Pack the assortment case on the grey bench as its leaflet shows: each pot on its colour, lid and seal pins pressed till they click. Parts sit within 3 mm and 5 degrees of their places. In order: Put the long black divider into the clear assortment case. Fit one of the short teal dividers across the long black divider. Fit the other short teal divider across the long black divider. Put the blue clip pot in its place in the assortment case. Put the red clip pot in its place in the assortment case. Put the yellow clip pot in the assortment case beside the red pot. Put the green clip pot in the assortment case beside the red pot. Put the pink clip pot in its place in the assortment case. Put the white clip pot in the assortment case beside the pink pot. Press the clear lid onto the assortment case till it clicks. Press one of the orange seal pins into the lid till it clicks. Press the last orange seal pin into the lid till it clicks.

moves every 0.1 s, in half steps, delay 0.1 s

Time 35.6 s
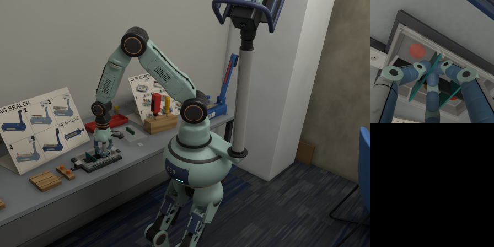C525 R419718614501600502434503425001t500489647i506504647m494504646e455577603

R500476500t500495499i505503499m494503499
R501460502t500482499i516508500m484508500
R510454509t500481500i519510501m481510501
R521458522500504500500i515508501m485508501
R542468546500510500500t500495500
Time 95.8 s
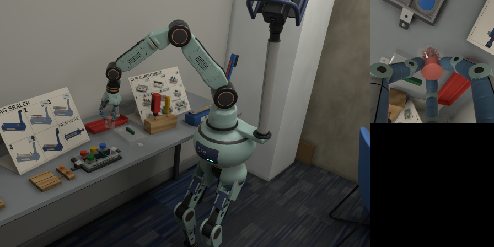C525 R421687641490599509427487567025t500479646i518510646m483509646e498574642

R526542387
R521536406500496500500
R515530432
R510528461
R503526486
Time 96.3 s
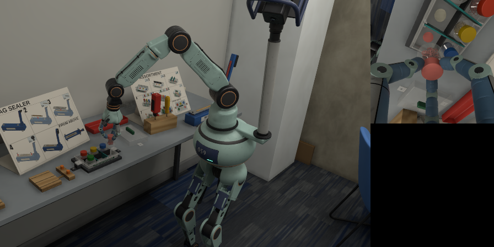C525 R426696619490599509425487565025t500479646i518510646m483509646e497579631

R500516498
hold
hold
R495514505496498499500
R488530505495498497500
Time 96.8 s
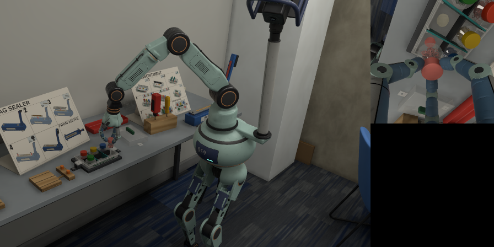C525 R426699619490599508425488565025t500479646i518510646m483509646e495580631

R491540504
R498544501
R500540500
R500532500
R500526500
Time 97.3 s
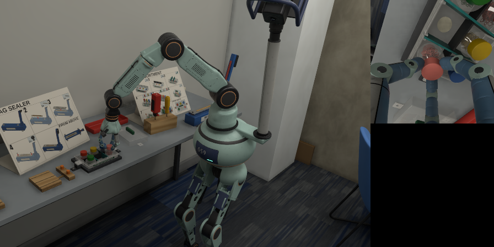C525 R425710619492599506425490565025t500479646i518510646m483509646e489586631

R500522500
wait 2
R502502500
hold
R500502500t500511495i486491492m515493492
R500504500t500504499i495497498m505497498
